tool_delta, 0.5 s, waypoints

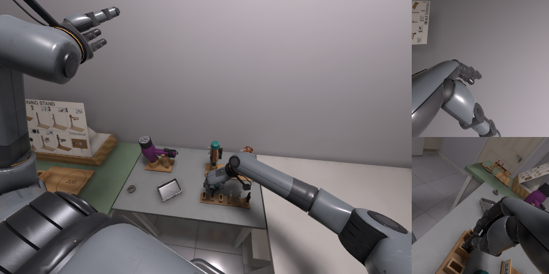R 33 655 309, -10 99 -9, -99 -10 0, 5, tips 16 36 124, 25 59 125, 6 57 125, -13 40 66. L -261 55 470, 42 -17 89, 83 -32 -46, 96, tips 17 13 122, 29 -106 123, 6 -107 125, -18 -107 121. Base. Camera 758, 0 70 71, 100 0 0

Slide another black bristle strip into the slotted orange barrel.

R500500500500500500495t501509498i500496499m500494498r500500498 L500500500 B500500500
